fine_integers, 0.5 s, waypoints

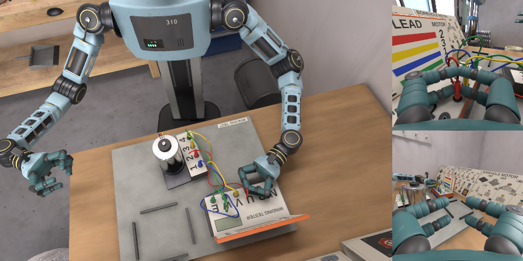R 602 -250 219, 36 93 1, 93 -36 10, 23, tips 19 -20 109, 19 20 109, -19 20 109, -19 -20 109. L 610 256 106, 71 -70 -9, -70 -71 -3, 0, tips 19 6 109, 19 -4 109, -19 -11 108, -19 11 108. Base. Camera 796 162 848, -47 -7 -88, -2 100 -7
60216,-24981,21865,-14330,-10913,-15548,2314,1857,-1965,10906,1857,1969,10928,-1857,1986,10923,-1857,-1957,10938,61038,25635,10637,18515,-7885,17130,0,1857,601,10948,1857,-411,10892,-1857,-1142,10822,-1857,1088,10805,0,0,0

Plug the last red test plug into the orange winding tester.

60207,-25000,21870,-14331,-10911,-15547,2296,1857,-1969,10900,1857,1977,10919,-1857,1994,10914,-1857,-1879,10961,61001,25575,9968,18486,-7867,17142,0,1857,-698,9805,1857,1347,9166,-1857,632,9326,-1857,-634,9341,-2,10,-5
